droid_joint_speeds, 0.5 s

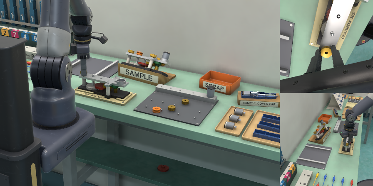R joints -15 24 111 0 45 71, 385 91 78, 0 0 -100, -83 -56 -1, 26. Torso joints 561. Base. Camera -1055 -851 782, 82 39 -42, 44 -90 1

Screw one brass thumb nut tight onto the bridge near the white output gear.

[-0.01, 0.00, 0.00, -0.01, 0.01, 2.07, 1.00, 0.000, 0.000, 0.000, 0.000]
